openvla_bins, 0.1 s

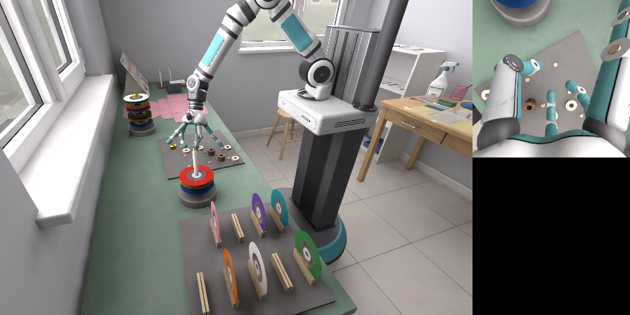R -182 -50 1009, -10 99 13, -52 -16 84, 54, tips 0 -35 146, 113 -37 129, 21 29 146, -21 28 147, -113 -37 129. Base. Camera 606, 2 -84 -54

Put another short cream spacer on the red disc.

126 126 134 142 122 128 87 128 128 128 128 128 128 128 128 128 128 128 128 128 128 128 128 128 128
